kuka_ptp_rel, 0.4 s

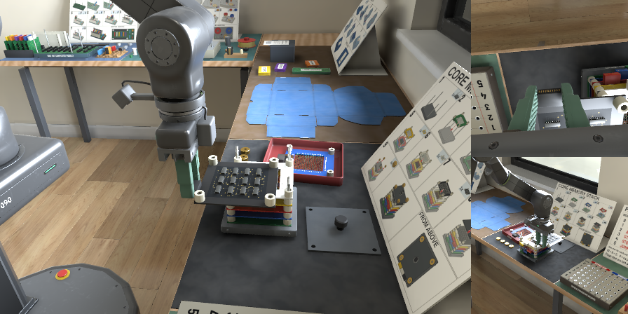R joints -1 42 85 0 53 -7, 570 -61 905, 0 0 -100, -13 99 0, 27. Torso joints 453. Base. Camera 789 -516 1241, -26 83 -50, 96 27 -4

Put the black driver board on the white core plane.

PTP_REL {A1 -10.26, A2 -0.19, A3 -1.95, A4 0.30, A5 2.17, A6 9.61}
GRIP(0.0)
